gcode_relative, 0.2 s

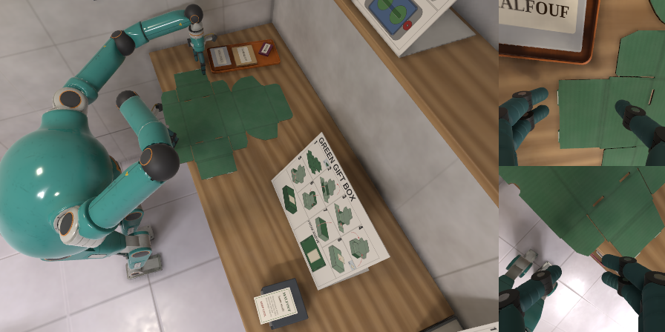R 361 47 966, 27 -9 -96, 72 -64 26, 47, tips 0 -33 146, 12 31 146, -12 31 146. L 602 433 910, -1 -11 -99, -6 -99 11, 79, tips 0 49 145, 12 -47 147, -12 -47 147. Base. Camera 399 -648 1979, 19 44 -88, 94 -35 3

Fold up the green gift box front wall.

T1 G91 G1 X0.0 Y0.0 Z0.0 A0.0 B0.0 C0.0 S48.0
T2 G91 G1 X-0.2 Y-2.5 Z-24.1 A0.0 B0.0 C0.0 S79.4
